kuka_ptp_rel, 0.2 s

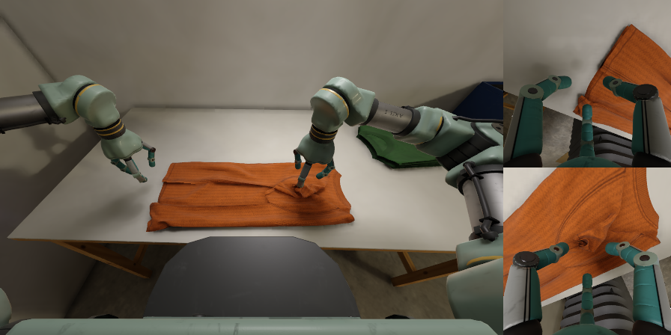R joints 87 40 -79 116 -131 123 6, 444 -169 909, 1 0 -100, -89 -45 -1, 64, tips 0 -40 147, 34 20 147, -35 20 147. L joints 114 60 -117 106 -110 96 -17, 463 353 904, 0 0 -100, 86 -50 0, 55, tips 0 36 147, 31 -18 147, -31 -18 146. Torso joints 286. Base. Head 0 48. Camera 105 1 1320, 67 0 -75, 0 -100 0

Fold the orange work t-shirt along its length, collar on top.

R: PTP_REL {A1 0.00, A2 0.01, A3 -0.01, A4 -0.46, A5 0.42, A6 0.07, A7 -0.41}
R: GRIP(64.8)
L: GRIP(55.5)
